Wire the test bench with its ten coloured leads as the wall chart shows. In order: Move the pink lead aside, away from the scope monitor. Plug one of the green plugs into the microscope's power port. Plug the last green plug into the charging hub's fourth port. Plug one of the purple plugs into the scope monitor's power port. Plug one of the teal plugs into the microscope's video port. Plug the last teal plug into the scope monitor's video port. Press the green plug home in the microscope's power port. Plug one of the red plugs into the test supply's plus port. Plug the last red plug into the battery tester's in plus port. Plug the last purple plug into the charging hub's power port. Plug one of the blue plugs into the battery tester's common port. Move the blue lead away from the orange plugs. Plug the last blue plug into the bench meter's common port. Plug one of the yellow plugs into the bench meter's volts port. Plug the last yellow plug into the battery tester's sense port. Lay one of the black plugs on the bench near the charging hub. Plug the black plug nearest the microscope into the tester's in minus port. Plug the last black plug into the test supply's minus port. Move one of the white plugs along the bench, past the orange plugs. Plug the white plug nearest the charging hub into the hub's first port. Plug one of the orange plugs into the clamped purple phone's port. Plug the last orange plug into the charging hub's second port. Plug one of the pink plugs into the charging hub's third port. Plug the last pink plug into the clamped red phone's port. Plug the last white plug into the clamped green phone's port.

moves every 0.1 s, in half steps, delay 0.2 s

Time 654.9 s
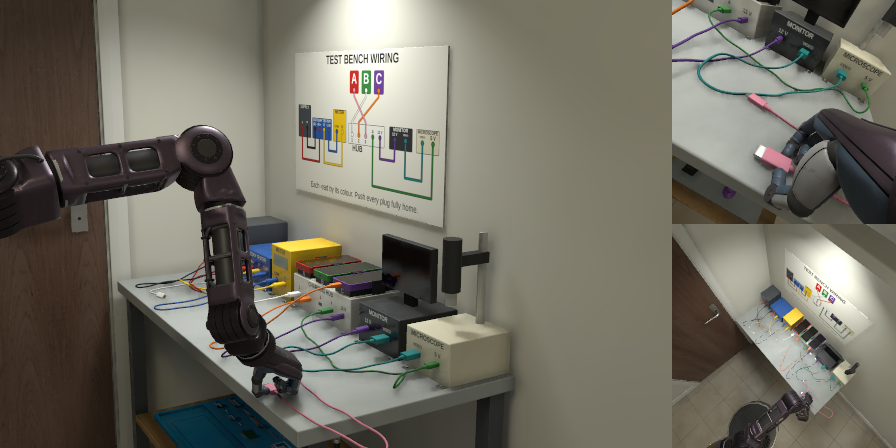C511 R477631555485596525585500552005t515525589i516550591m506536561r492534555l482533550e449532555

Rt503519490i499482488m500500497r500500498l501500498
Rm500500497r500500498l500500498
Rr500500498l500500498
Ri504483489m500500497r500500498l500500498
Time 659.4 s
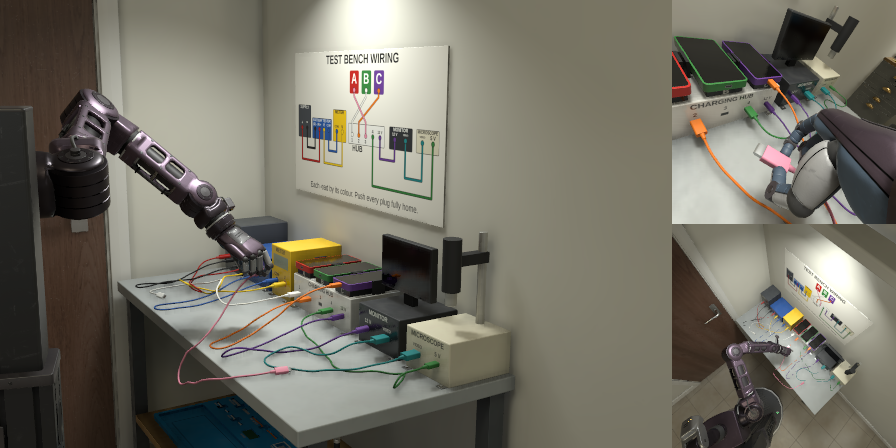C511 R463603642515596525586500449005t515526590i517549591m506538552r492536546l482535542e384519627

hold
hold
hold
hold
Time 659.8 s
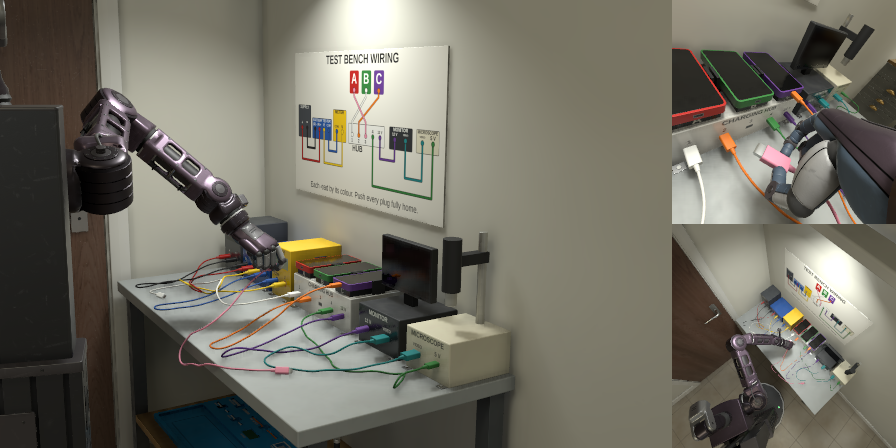C511 R467603651515596525586500449005t515526590i517549591m506538552r492536546l482535542e388519636

hold
hold
hold
R497498496
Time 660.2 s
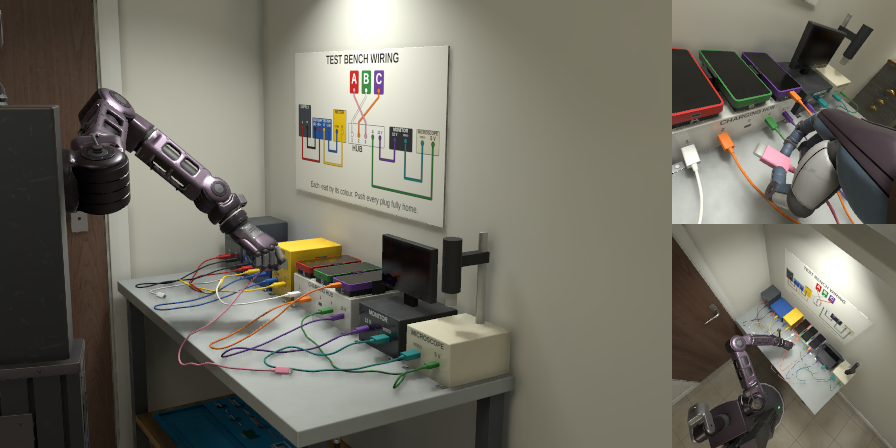C511 R467603650515596525586500449005t515526590i517549591m506538552r492536546l482535542e388519636

hold
Rt502509496m500500501
hold
R505508493498512502500
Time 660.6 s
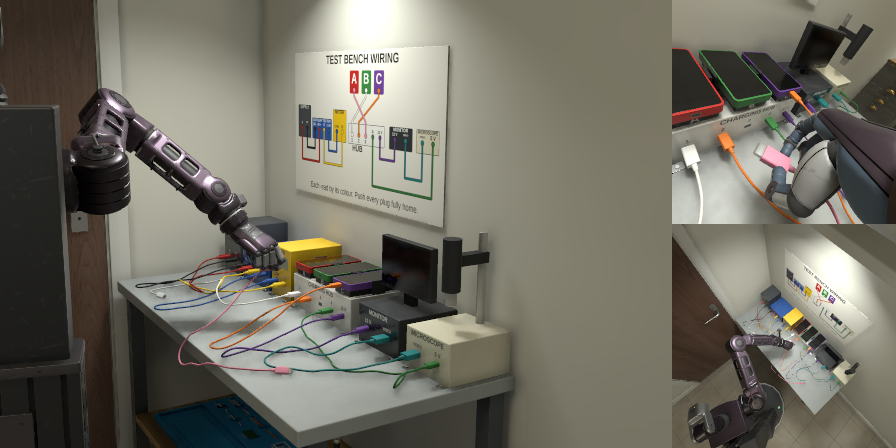C511 R467603650515596525586500449005t515526590i517549591m506538552r492536546l482535542e388519636

R512522488496526503500e512534512
R520530486496534503500
R522530486497536505500
R520530485497536505500t501511495i500490494
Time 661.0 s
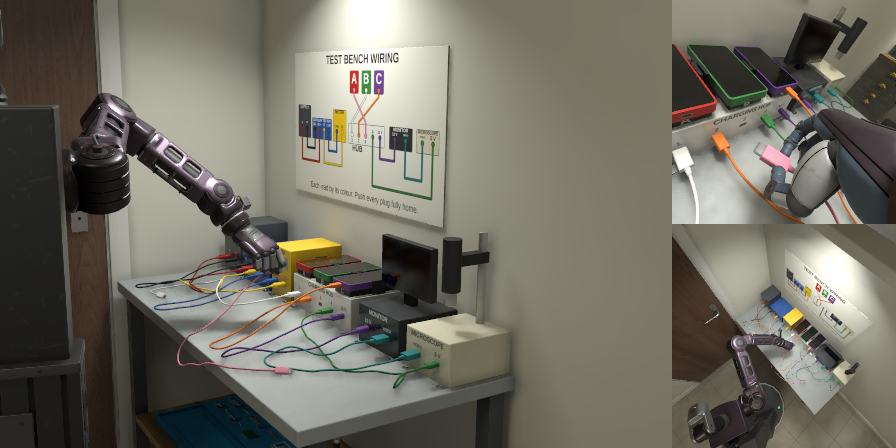C511 R467604649515596523583500444005t516526590i517549591m506538553r492536546l482535542e389523637

R520532485497536505500t502513494i501488493r500500501
R522540486499534504500t502515493i503487492
R526548487499530504500t501517492i503485491
R525548492499520504500t501518490i504484489
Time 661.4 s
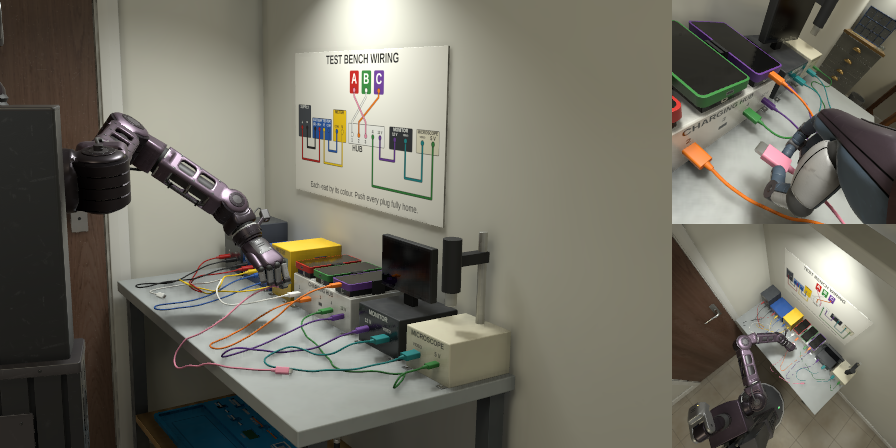C511 R472611646518597516566501425005t516526590i515549591m506538553r492536546l482535542e395532640

R520542497500508502500t501519489i504483488
R510526500t501518490i504483489
Rt501513494i503487493m500500499r500500499
Rt500508497i502492496
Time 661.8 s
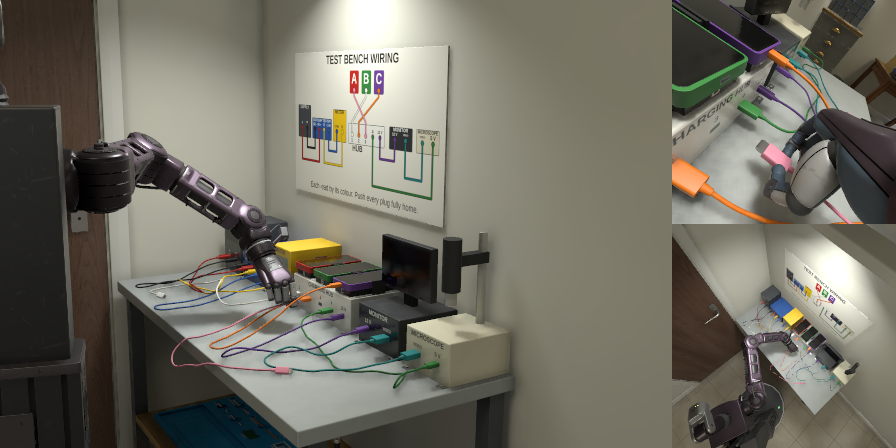C511 R478621645517598512551501414004t517527590i515549591m506538553r492536547l482535542e403542641

hold
Rt500508496
Rm500500501
hold
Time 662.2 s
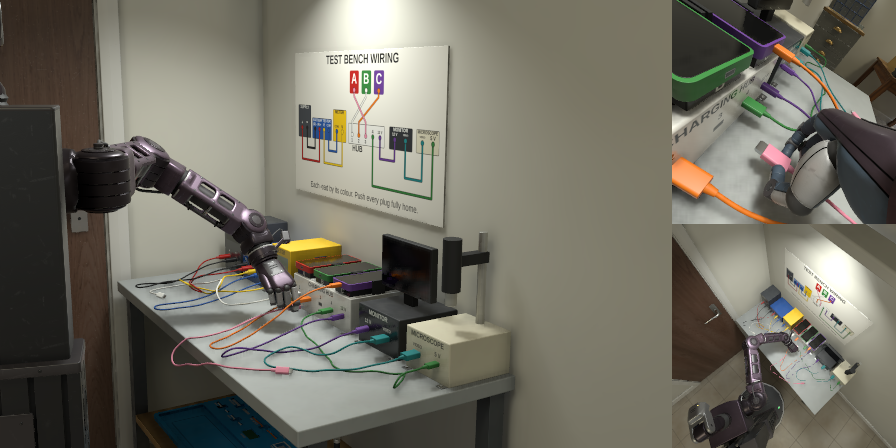C511 R478623645518598512551502414004t517527590i516550592m506538552r492536547l482535542e404543641

R499498496
hold
R497498496
hold
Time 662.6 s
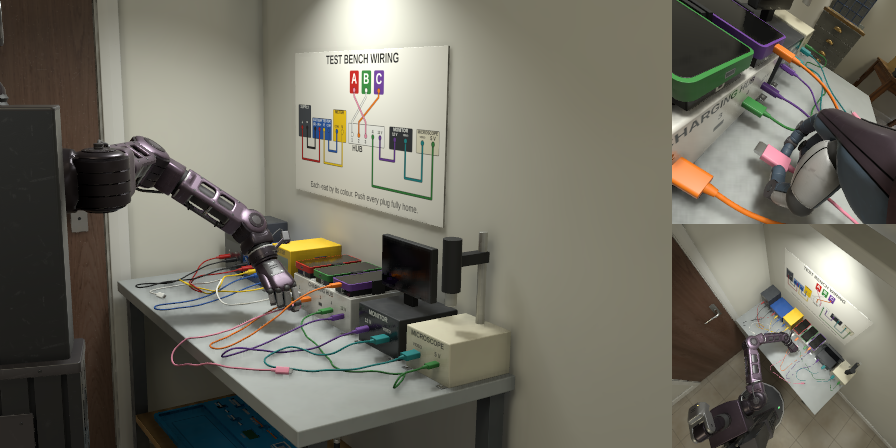C511 R478623645518598512551502414005t517527590i516550592m506538553r492536547l482535542e404543641

hold
hold
hold
hold
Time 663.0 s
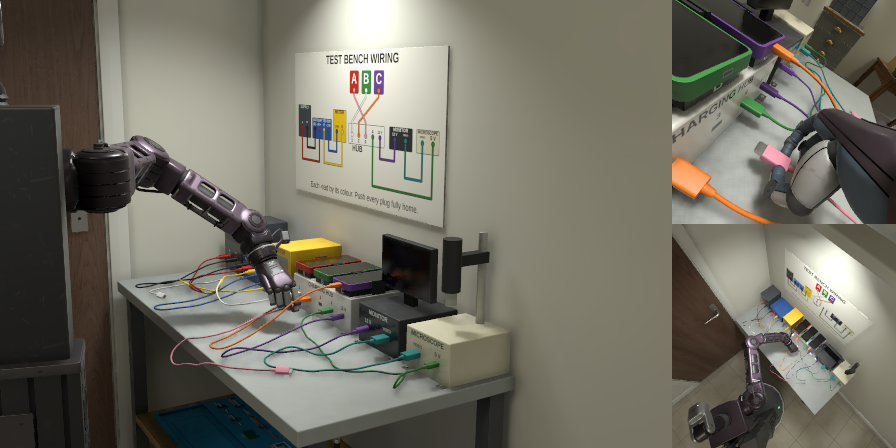C511 R478623644518598512551502414005t517527590i516550592m506538553r492536547l482535542e403543641

hold
hold
hold
hold
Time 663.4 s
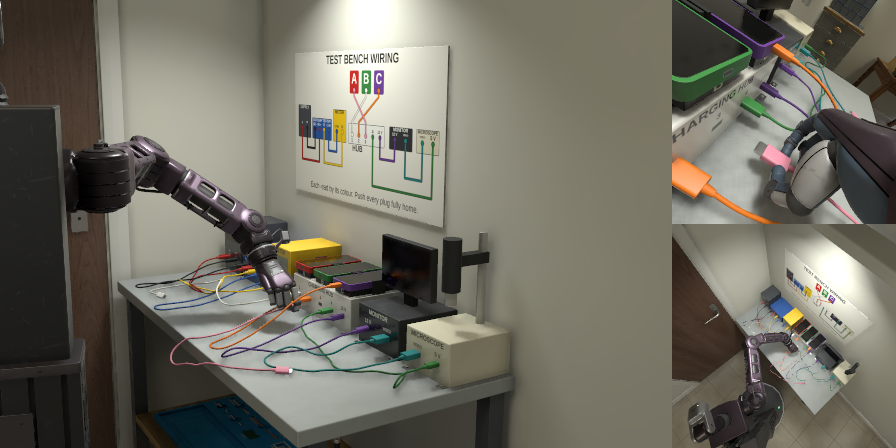C511 R478623645518598512551502414005t517527590i516550592m506538553r492536547l482535542e403543641

hold
hold
hold
hold
